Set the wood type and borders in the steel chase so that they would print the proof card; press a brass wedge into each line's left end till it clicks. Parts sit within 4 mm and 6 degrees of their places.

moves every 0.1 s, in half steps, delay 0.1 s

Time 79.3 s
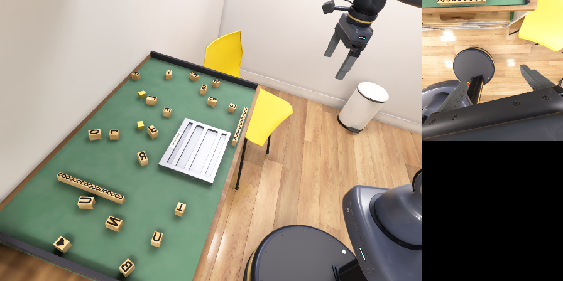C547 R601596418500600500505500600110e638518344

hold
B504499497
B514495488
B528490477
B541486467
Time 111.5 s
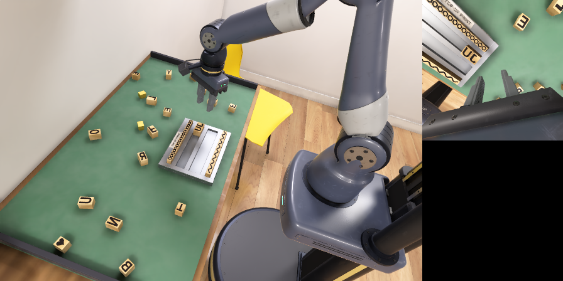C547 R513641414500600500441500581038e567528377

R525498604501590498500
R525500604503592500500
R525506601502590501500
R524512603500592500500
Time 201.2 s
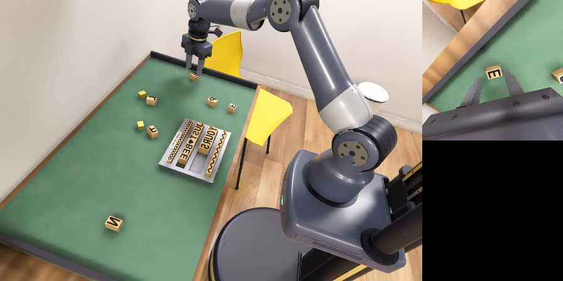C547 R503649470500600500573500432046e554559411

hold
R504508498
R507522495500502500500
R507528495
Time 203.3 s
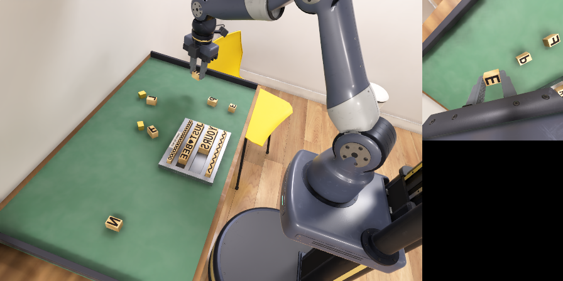C547 R506638445500600501580501439031e560541396

R513498373497484500500
R514498376500484500500
R512498375500482500500
R512498375498482499500
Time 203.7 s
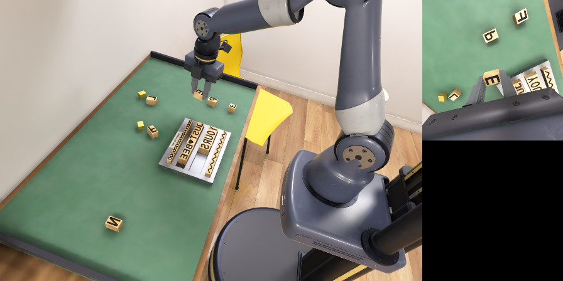C547 R508638417500600501586501450031e564530381

R512504375498484499500
R512512375497484500500
R512520377497484500500
R512526382499484502500
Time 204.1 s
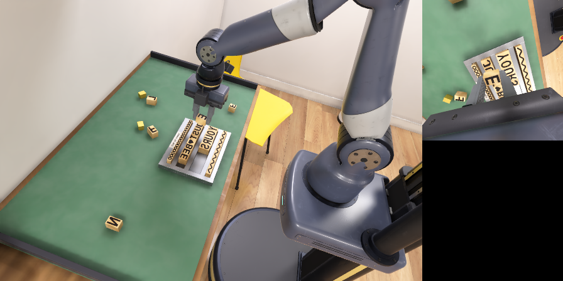C547 R510640390500600500592500461031e569525368

R510526401500488500500
R506522434498492499500
R503516464497496500500
R503508487499498502500
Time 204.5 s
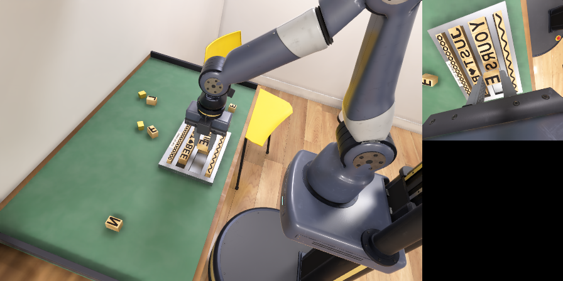C547 R512645372500600501595500469031e568524360

hold
hold
hold
R500512500
R500524500
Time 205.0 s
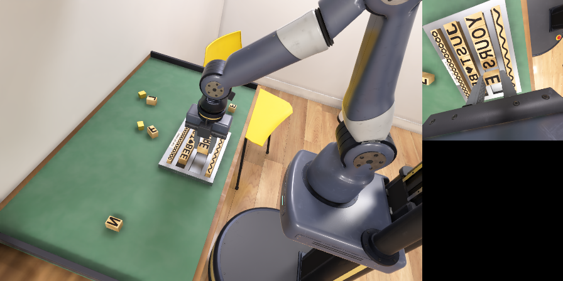C547 R512646370500600500595500470031e568524360

R500528500
R500522503
R502516504
R502512507
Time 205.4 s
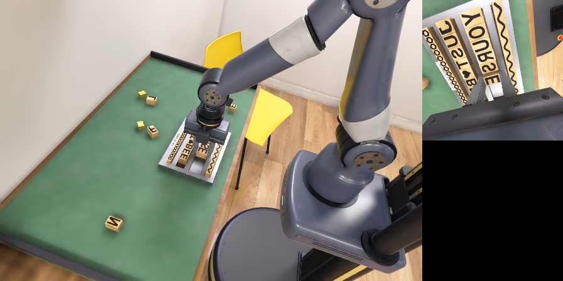C547 R512652370500600500595500470031e564526360

hold
hold
hold
R500500500500500500510
R500500500500500500505
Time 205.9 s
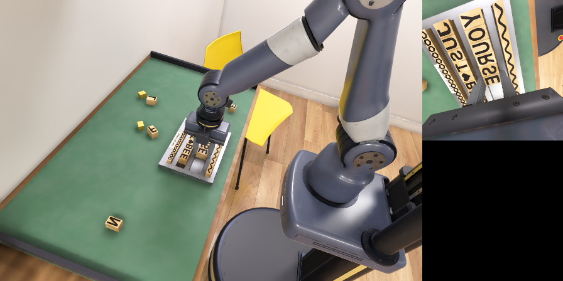C547 R512653371500600500595500470031e562527361

hold
hold
R502490501
R502472501
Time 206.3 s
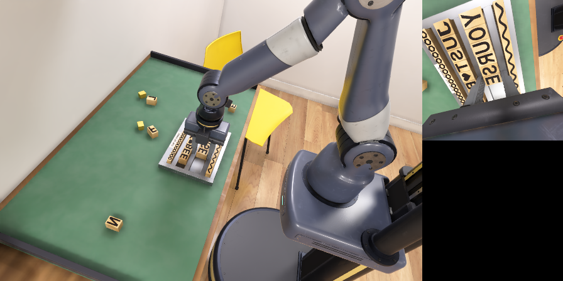C547 R512653371500600500595500470036e562527361

R498456506
R490444515
R476450534500496500500
R457472555500494500500
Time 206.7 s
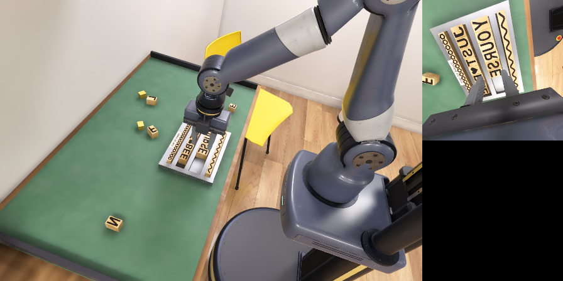C547 R510643373500600500595500470036e568524360

R441492575500492500510
R429500590500492500500
R426500597500492500500
R426500597500490500500
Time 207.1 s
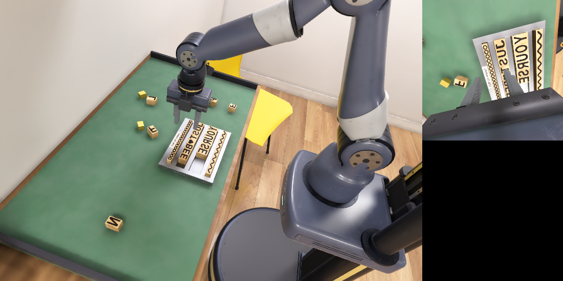C547 R497641390500600500597500475046e561529367

R423504597502490501500
R423512597502490501500
R426520597502490501500
R429528594502490501500
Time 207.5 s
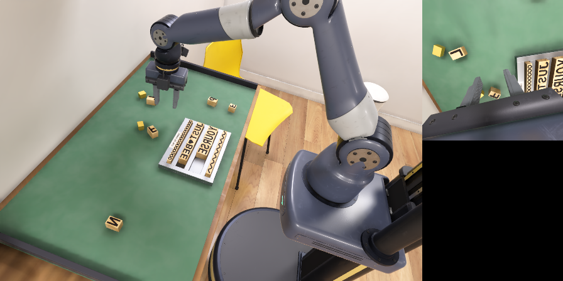C547 R480642411500600500599500483046e548541379

R439528577502492501500
R460524550
R479514527502498501500
R491506511
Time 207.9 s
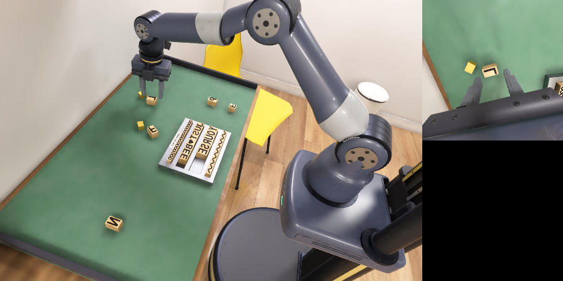C547 R469648426500600500599500487046e538556388

R499500502
hold
hold
hold
hold
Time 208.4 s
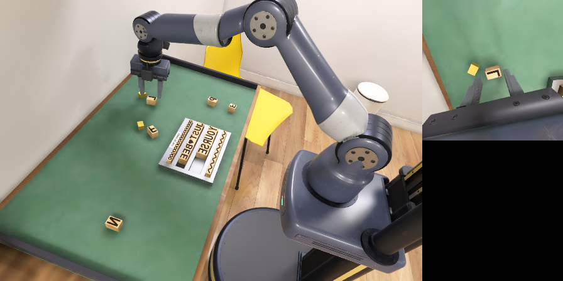C547 R468649427500600500599500488046e537558389

R501498498
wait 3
R504514498
R507526498
R507526498
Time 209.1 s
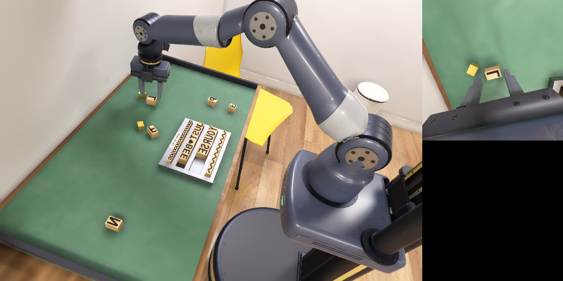C547 R468651426500600500599500488046e537559389

R503516500499500502476
R500508500
hold
hold
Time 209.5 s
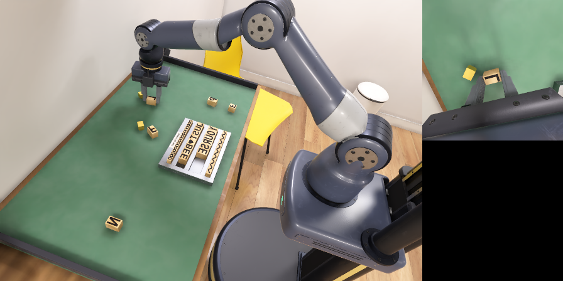C547 R468654426500600500599500488032e536560390

hold
R503498500
R503496500
R503480500
R502464497
R509448489500502500500
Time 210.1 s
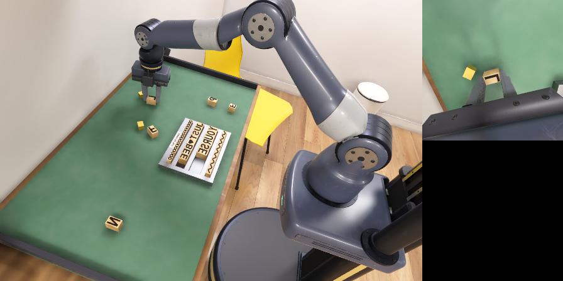C547 R469653426500600500599500488031e537559390

R520440475
R537446450500504500500
R551460428500506500500
R563478410500508497500
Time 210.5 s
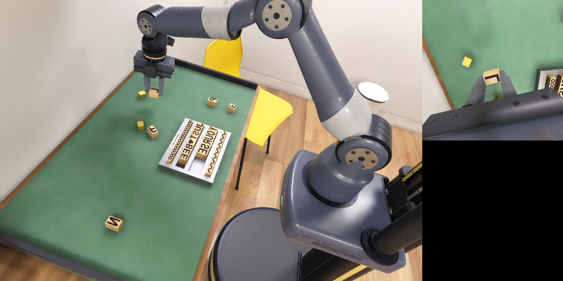C547 R473641420499600500599501486031e542549385

R572492399498510499500
R574498393498510499500
R576498394500510500500
R576502394500508500500
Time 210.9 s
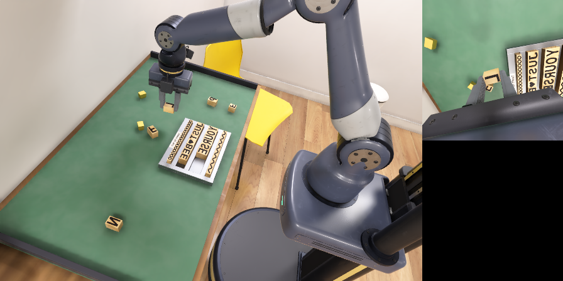C547 R487639399500600500598500479031e553535373

R574508396498508499500
R573518397498510499500
R568524404498508499500
R551524428498506499500
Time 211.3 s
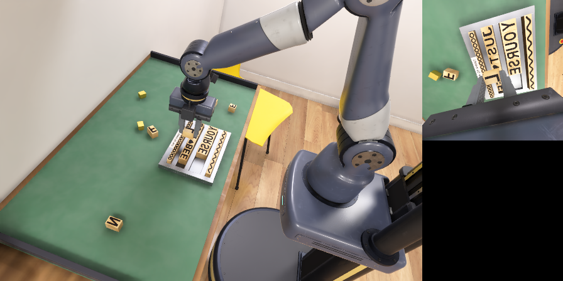C547 R503641376500600500596500473031e564526362

R531520458
R515512481
R504504495500502500500
hold
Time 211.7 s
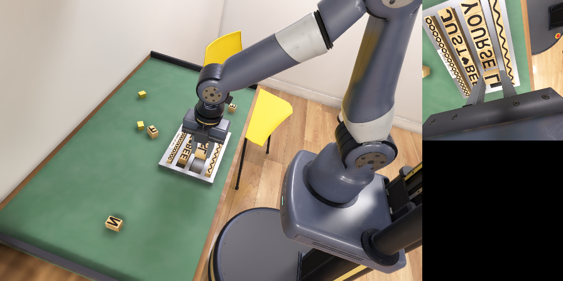C547 R511646365500600500595500470031e567524358

hold
R502498501
hold
R502506501
R500516500
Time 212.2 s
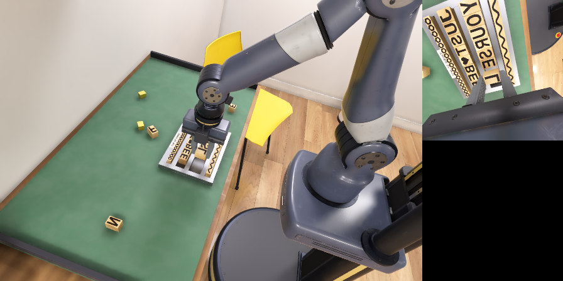C547 R511646365500600500595500469031e567524358

R500522500
R500522500
R500520503
R503514505
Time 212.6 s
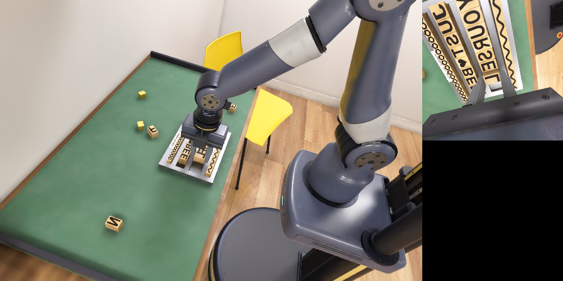C547 R510651365500600500595500469031e564526358

R503508505
hold
hold
R502500501
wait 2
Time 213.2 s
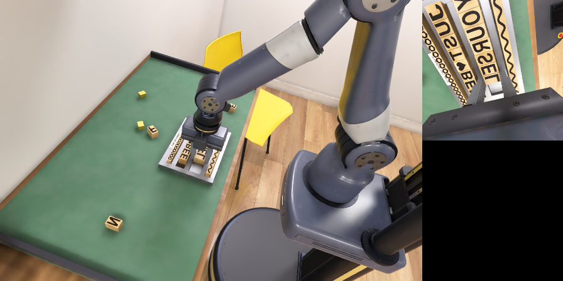C547 R510652366500600500595500469031e562527359

hold
hold
R500500503
hold
R502500501
hold
R502500501500500500510
R502500501500500500505
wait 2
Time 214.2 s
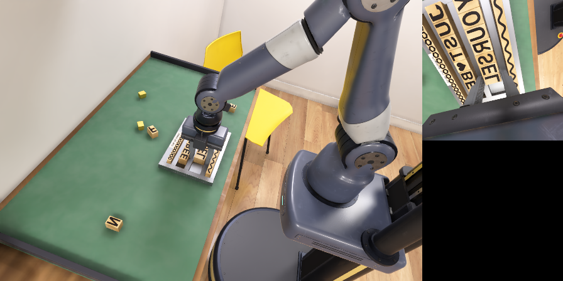C547 R510652366500600500595500469036e562527359

R502496501
R502482501
R499464502
R489452507499504502500
R476452517500512500500
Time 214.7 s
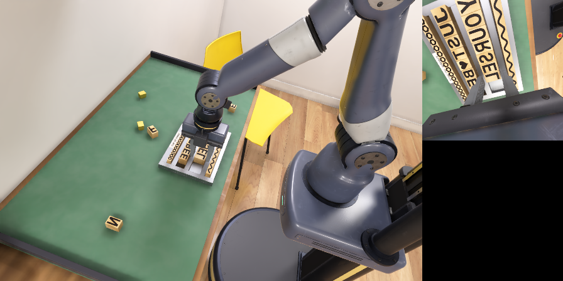C547 R510649366500600500595500469036e565526358

R456468534500522500500
R433490546500530500506
R415504560500540500500
R403508569500546500500
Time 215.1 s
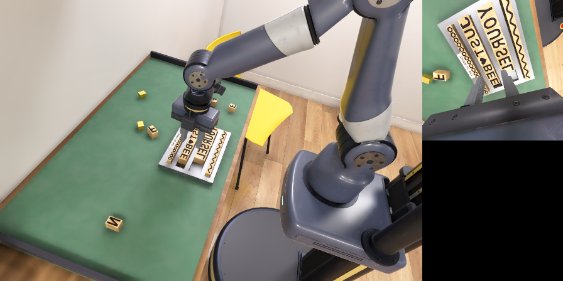C547 R501642373500600500589500455036e563527361

R402518570500546500500
R409526563502542501500
R433528546502532501500
R459522529502520501500
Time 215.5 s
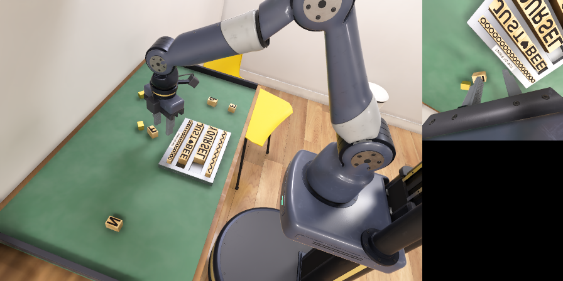C547 R480646387501600500570499428042e547539369

R483510512
R496502505
hold
R501498498499500502500
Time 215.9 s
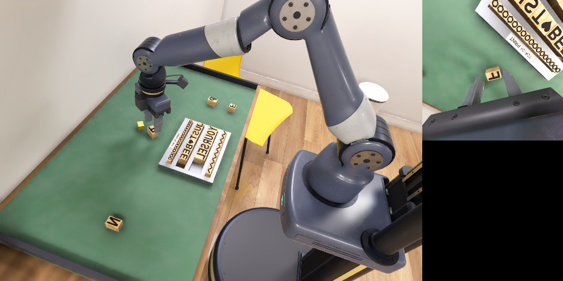C547 R474649391500600500563500422042e542544371

R501498498
hold
R503500500
R503512500500502500500
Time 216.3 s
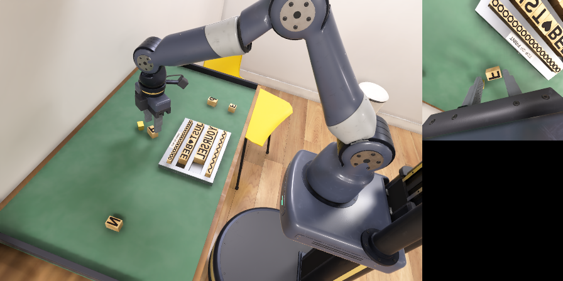C547 R474649391500600500563500422042e542544371

R504524498500504500500
R504526498
R503518500500500500480
R503508500
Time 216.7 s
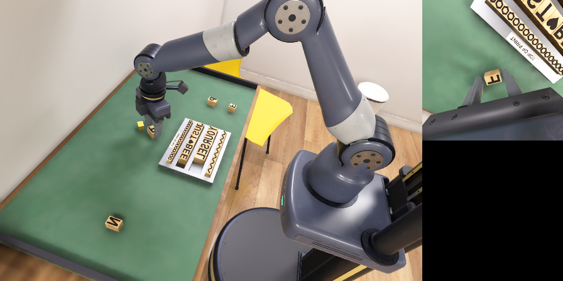C547 R474653391500600500561500421042e541545371

hold
hold
R502496501
R502482501
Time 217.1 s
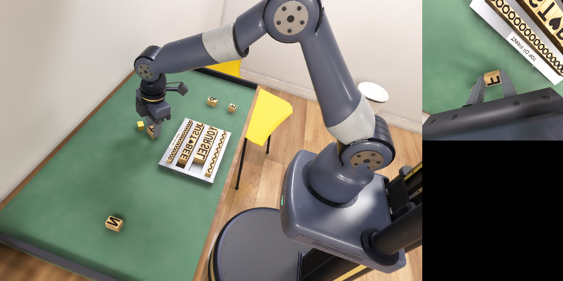C547 R475654391500600500562500421031e540546372

R503464500
R505448497500490500500
R508442493500476500500
R514450488500456500500
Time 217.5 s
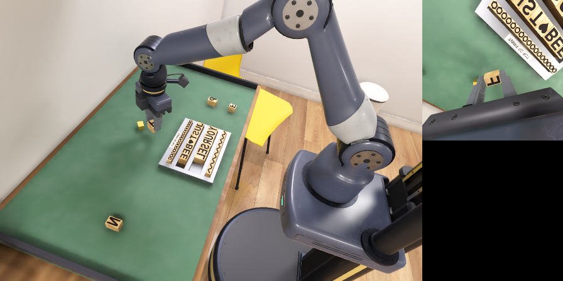C547 R475646390500600500566500425031e543543371

R524468483500436500500
R529484479500420500500
R530494478500410500500
R530498475500406500500
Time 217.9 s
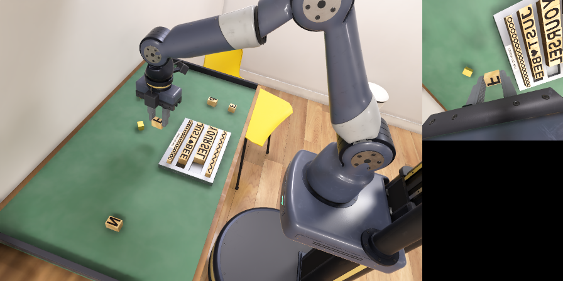C547 R480640386500600500594500467031e548537368

R531500474500404500500
R531498474499404502500
R533498475498402499500
R533498475500404500500
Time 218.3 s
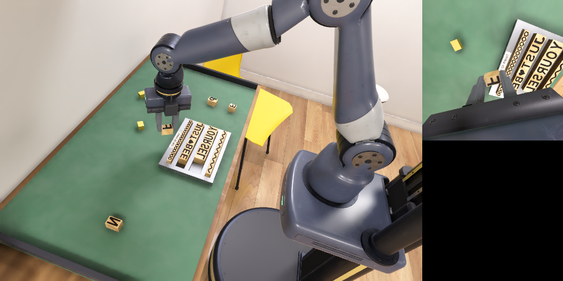C547 R486640381500600500592500538031e553533365

R531498474500404500500
R532498472500404500500
R532498472500404500500
R534500473498404499500
